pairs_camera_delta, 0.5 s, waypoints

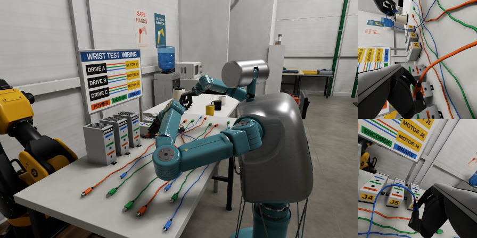R 31 -72 1453, -26 94 24, -64 -35 68, 3, tips 18 33 107, 18 57 109, 6 45 63. L -149 85 1095, -65 75 12, 15 28 -95, 5, tips 18 -33 106, 19 -60 108, 6 -46 62. Base. Camera 530, -2 -95 -30

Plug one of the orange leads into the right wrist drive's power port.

R: position x=-83 y=+29 z=-95 rotation rx=-10.3 ry=+1.1 rz=+10.6 grip=-3 thumb thumb_x=+2 thumb_y=+18 thumb_z=-11 index index_x=+4 index_y=-18 index_z=-12 middle middle_x=+0 middle_y=+0 middle_z=+0 | L: position x=+1 y=-3 z=+67 rotation rx=+0.6 ry=+12.6 rz=+3.0 grip=-5 thumb thumb_x=+1 thumb_y=-12 thumb_z=-6 index index_x=+2 index_y=+14 index_z=-9 middle middle_x=+0 middle_y=+0 middle_z=+1 | base forward=+0 left=+0 turn_left=+0.0
